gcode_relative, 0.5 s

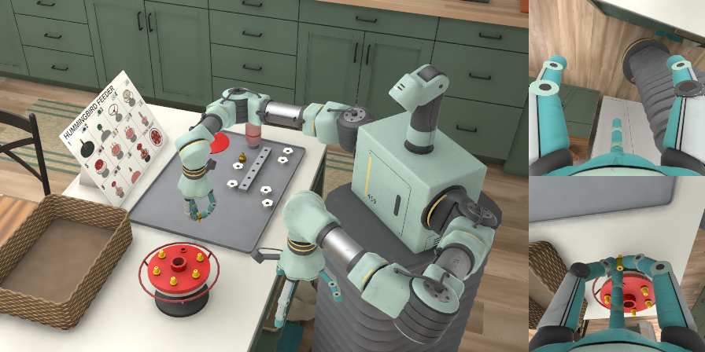R 463 -350 174, 0 -3 -100, -10 100 -3, 7, tips 0 -8 146, 14 9 145, -8 5 146. L 430 142 324, 0 0 -100, 0 -100 0, 142, tips 0 82 147, 71 -41 147, -71 -41 147. Base. Camera 921 884 1362, -37 -68 -63, -88 47 1

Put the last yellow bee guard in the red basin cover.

T1 G91 G1 X52.2 Y45.4 Z-14.8 A0.9 B0.4 C5.5 S0.0
T1 M100 (thumb) -1.0 1.5 -1.6
T1 M100 (index) -2.2 -1.3 -1.4
T1 M100 (middle) 2.1 -0.5 -0.8
T2 G91 G1 X0.3 Y1.2 Z-0.2
